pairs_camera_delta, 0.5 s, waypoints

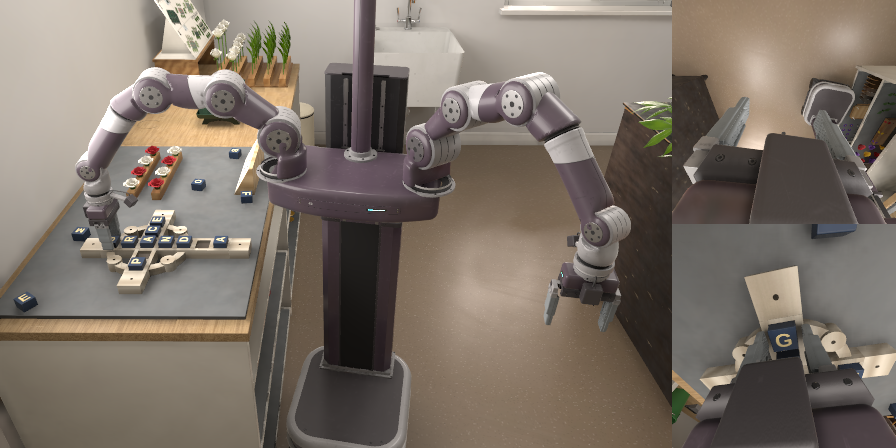R -615 42 1532, 0 84 55, 0 -55 84, 50. L 479 191 1118, 0 84 55, -98 -10 15, 94. Base. Camera 932, 0 -84 -55

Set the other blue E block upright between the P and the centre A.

R: position x=-2 y=-11 z=-10 rotation rx=-0.6 ry=-0.7 rz=-0.2 | L: position x=+0 y=+0 z=+0 | base forward=+0 left=+0 turn_left=+0.0
